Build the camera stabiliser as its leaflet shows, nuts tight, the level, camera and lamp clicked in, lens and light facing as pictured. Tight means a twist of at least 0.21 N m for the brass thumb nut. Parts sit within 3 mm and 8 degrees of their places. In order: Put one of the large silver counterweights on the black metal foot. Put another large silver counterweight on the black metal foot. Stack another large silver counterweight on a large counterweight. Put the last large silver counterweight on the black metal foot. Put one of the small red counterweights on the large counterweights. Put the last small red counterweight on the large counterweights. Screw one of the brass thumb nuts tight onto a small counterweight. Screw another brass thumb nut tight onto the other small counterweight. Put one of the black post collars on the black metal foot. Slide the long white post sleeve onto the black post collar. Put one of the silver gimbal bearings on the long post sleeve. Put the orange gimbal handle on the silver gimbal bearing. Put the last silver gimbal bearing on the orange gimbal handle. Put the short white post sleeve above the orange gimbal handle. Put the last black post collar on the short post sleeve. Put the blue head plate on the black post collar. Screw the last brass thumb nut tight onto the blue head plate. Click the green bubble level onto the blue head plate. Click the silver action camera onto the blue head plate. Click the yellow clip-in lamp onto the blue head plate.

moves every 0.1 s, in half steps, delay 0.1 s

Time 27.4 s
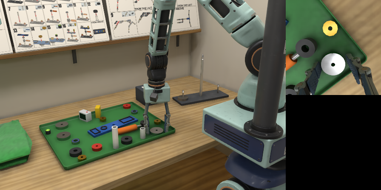C521 R511636505500600500599500511053e528486473

hold
hold
R499478502500500500490
R500452506500498500490
R505430520500498500490
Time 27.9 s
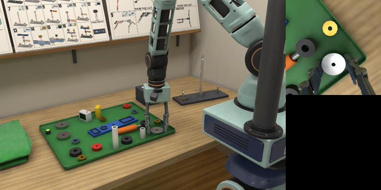C521 R511633505500600500599500511052e530483471

R514420539500498500500
R526426562500496500500
R538438578500494500500
R551452584498494499500
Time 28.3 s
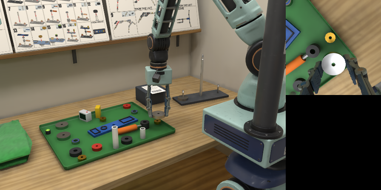C521 R515617515500600500599500514052e540476470

R561462584500496500500
R570474581502496499500
R574480576502494499500
R580484575500494500500e522504538
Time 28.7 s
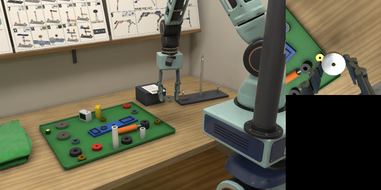C521 R529610533500600500598500518052e547475478

R583488572500496500500e522508540
R586490571501496498500
R588492569501496498500
R587492567502494501500
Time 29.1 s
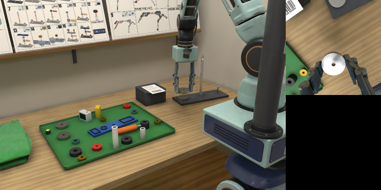C521 R548608548500600499598500522052e553477487

R587492565
R587492567502496499500
R586492569501494498500
R584492570501494498500
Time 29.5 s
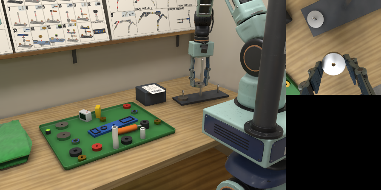C521 R567606563500600500597500525052e561480498

R585492573502496501500
R580494575502496501500
R577498581502494499500e530544555
R562502587502494499500e527554558
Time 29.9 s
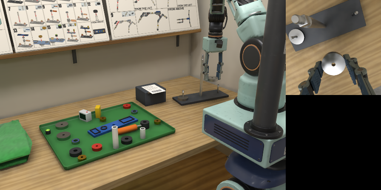C521 R585605579500600499596501529052e568488509

R550504592502494501500e530562561
R530510596502494501500
R509520596502494499500
R488532584502494499500
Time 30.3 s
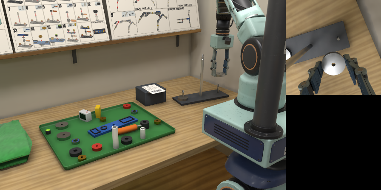C521 R595607599500600499594501534052e574505523

R477540564
R482536539504498501500
R491528516
R494514505
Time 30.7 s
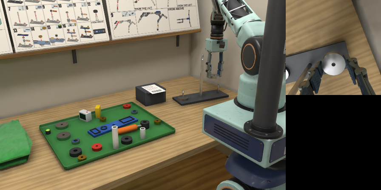C521 R592615611500600499593500536052e576517529

hold
hold
hold
R512502489
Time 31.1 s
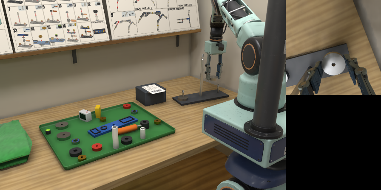C521 R591616611500600500593500536052e576517529

R523504480
R528508475
R525510478
R517516484
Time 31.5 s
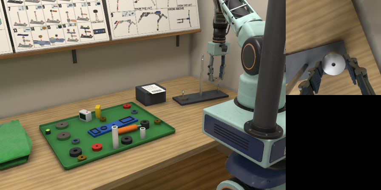C521 R596618607499600500593500536052e577513528

R508516494
R502518499
R502518501
R504516501498500506500
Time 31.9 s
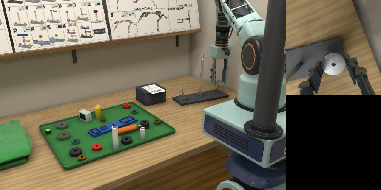C521 R597622606500600500593500536052e578515529

R506514502495500511500
R504514501
R504514501
R504508501
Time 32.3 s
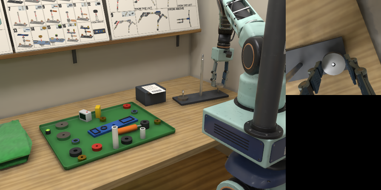C521 R597625606494600497593507536052e581519530

hold
hold
R502506501504500495500
R500514500505500489500
